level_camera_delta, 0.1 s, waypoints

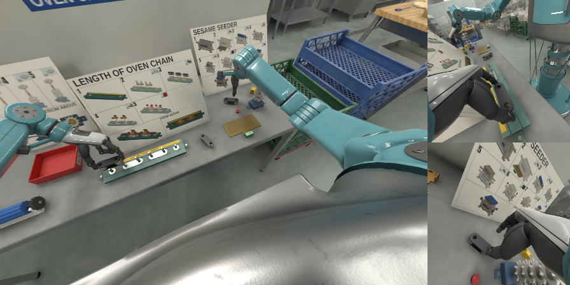R 100 456 589, 0 100 -1, 7 1 100, 26, tips 15 18 124, 15 76 125, 6 44 74. L -369 461 210, 18 90 -40, -91 0 -42, 50, tips 15 -2 125, 15 -90 126, 6 -45 63. Base. Camera 539, 0 85 53, 100 0 0

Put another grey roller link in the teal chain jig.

R501509501501504500501t500501500i500500500m500500499 L500498500500499500486t501484500i501514500m500500500 B500500500
